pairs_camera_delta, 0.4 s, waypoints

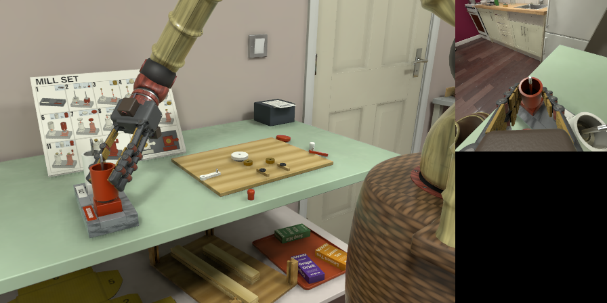R -239 47 760, -28 82 -49, -93 -11 35, 47. Camera 1253, -2 -94 -33

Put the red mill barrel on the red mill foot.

position x=+0 y=+8 z=+3 rotation rx=+0.3 ry=+0.4 rz=-0.8 grip=+18
